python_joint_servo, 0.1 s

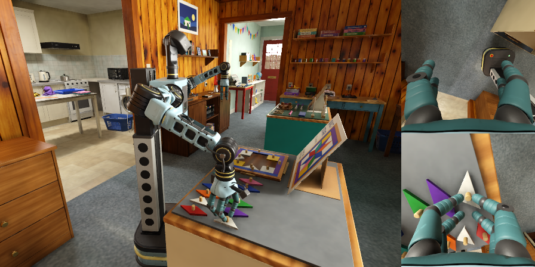R joints 42 104 -69 90 102 -64 120, 313 -604 39, 0 1 -100, -71 -71 -1, 13, tips 19 -15 131, 19 15 131, -19 15 131, -19 -14 131. L joints -37 86 63 110 97 -115 109, 355 449 261, 0 0 -100, 0 -100 0, 112, tips 19 66 131, 19 -66 131, -19 -66 131, -19 66 131. Torso joints 643. Base. Camera 274 -1193 504, -6 95 -31, 100 6 0
right.servo_j([0.727, 1.810, -1.200, 1.565, 1.779, -1.121, 2.098])
right.gripper.move(0.013)
right.move_thumb(0.019, -0.015, 0.131)
right.move_index(0.019, 0.015, 0.131)
right.move_middle(-0.019, 0.015, 0.131)
right.move_ring(-0.019, -0.014, 0.131)
left.servo_j([-0.643, 1.510, 1.093, 1.922, 1.685, -2.009, 1.899])
left.gripper.move(0.112)
left.move_thumb(0.019, 0.066, 0.131)
left.move_index(0.019, -0.066, 0.131)
left.move_middle(-0.019, -0.066, 0.131)
left.move_ring(-0.019, 0.066, 0.131)
torso.move(0.643)
base.move(0.000, 0.000, 0.000)

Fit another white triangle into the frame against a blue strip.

right.servo_j([0.722, 1.809, -1.208, 1.567, 1.776, -1.106, 2.101])
right.gripper.move(0.009)
right.move_thumb(0.019, -0.013, 0.131)
right.move_index(0.019, 0.014, 0.131)
right.move_middle(-0.019, 0.013, 0.131)
right.move_ring(-0.019, -0.013, 0.131)
